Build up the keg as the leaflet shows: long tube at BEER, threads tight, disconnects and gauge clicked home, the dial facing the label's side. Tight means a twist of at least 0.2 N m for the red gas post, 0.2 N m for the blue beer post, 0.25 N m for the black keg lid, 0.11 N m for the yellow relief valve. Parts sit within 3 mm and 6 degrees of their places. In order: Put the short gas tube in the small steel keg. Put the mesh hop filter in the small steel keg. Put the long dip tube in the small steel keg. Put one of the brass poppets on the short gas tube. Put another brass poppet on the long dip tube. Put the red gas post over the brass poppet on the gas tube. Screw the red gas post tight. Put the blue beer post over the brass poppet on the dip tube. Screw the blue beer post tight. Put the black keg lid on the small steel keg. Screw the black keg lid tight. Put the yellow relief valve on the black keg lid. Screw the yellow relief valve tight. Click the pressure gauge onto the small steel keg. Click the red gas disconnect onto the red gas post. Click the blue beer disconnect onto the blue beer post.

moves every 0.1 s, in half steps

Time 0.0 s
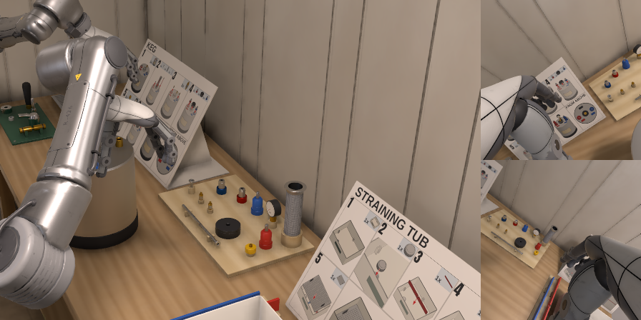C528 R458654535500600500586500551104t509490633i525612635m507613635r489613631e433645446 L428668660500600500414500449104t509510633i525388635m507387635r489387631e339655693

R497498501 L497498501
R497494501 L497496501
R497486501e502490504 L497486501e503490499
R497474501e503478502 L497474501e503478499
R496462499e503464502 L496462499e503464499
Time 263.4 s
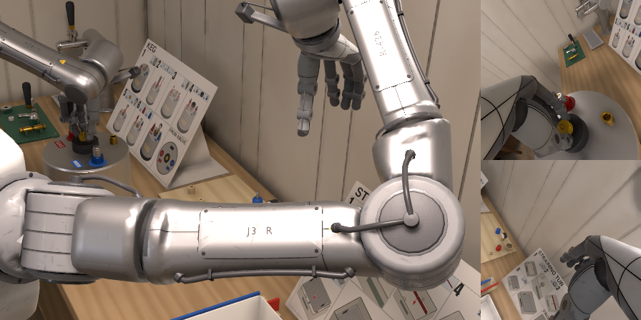C528 R534609494500600500558500581104t509490633i525612635m507613635r489613631e547601403 L420681617499600500565500424018t516467634i526433636m506433635r489457571e353603588

L497498498499578497500t501487497i499507498
L497498498499600497500t501487496i499509497m500506497r500500497e416490485
L497498498501610498500t501485496r500500497
L497498498501612498500t501483494i498510496m500507497r500500497
L497498498499612497500t501481494i498511496m500508497r500500497e407492469
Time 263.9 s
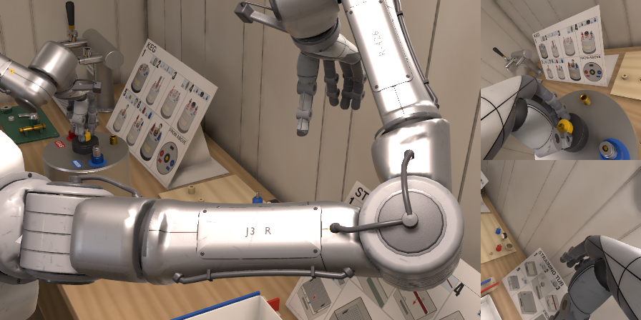C528 R534609494500600500558500581104t509490633i525612635m507613635r489613631e547601403 L420681617499600500479500402016t516465634i526433636m507434635r489457566e332601584

L497498498499614497500t501482494r500499497
L497498498499612497500t501482494r500499497
L497498498498606499500t501482494r500499497e476462482
L497498498498588496500t501483494
L498498499498566496500t501483494i497512496r500499498e521452497
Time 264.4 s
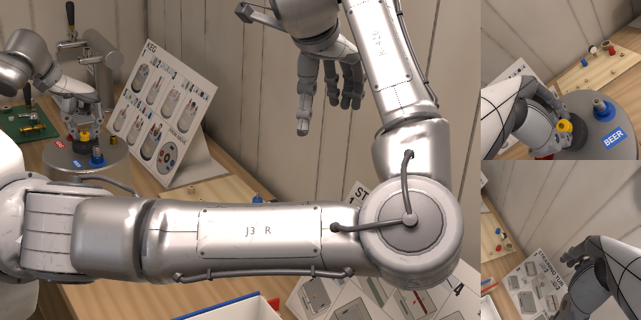C528 R534609494500600500558500581104t509490633i525612635m507613635r489613631e547601403 L419682617500600500410500457016t516465634i527433635m507433635r489455562e321594578

L497498501498554499500t501483494
L497498501500550500500t501483494r500498499e530482508
L497498501502554501500t501483494e513526513
L498498499500564500500t501482494e505560518
L497498498499570502500t501482494m500507497e510576521
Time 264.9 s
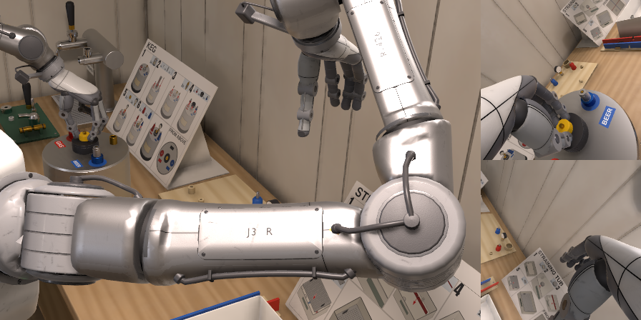C528 R535609494500600500558500581104t509490633i525612635m507613635r489613631e548601403 L419681617500600501400500500016t516465634i526433635m507434635r489453560e325594580

L496498499499578502500t501482494
L497498501499594502500t501482494
L498498499497608501500t501483495
L498498499497614501500t501483495e609544532
L498498499499614502500t501483495
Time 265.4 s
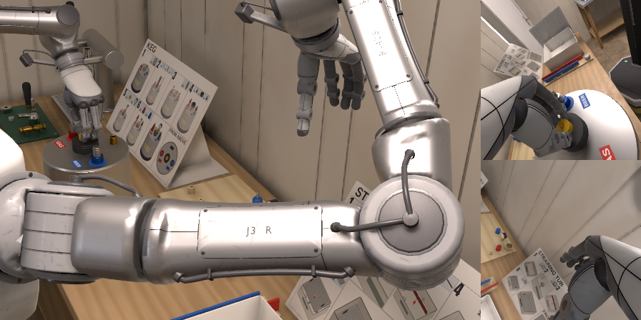C528 R534609494500600500558500581104t509490633i525612635m507613635r489613631e547601403 L419681617502600500443501582016t516465634i526433636m507433635r489453560e339609587

L498498499501614503500t501483494e622526519
L498498499499592504500t501483494e603514509
L497496498499550504500t501482494
Lt501482494
Lt501482494
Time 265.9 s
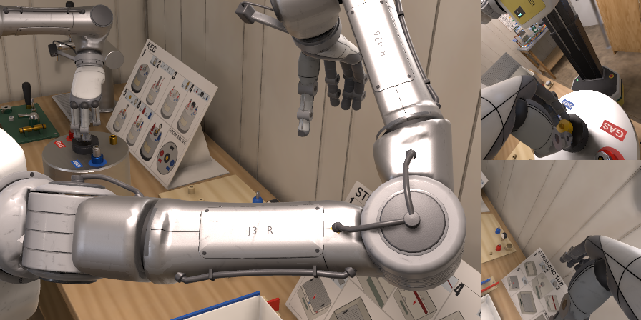C528 R534609494500600500558500581104t509490633i525612635m507613635r489613631e547601403 L420681617501600499493501600016t516466634i526433635m507434635r489453560e356612589

Lt501482494
Lt500490497i499507498m500504499
L496498499502498501500t500499500i500501500m500501500
L496498499502488501500t500501500i500499500m500499500
L497498498500470500500
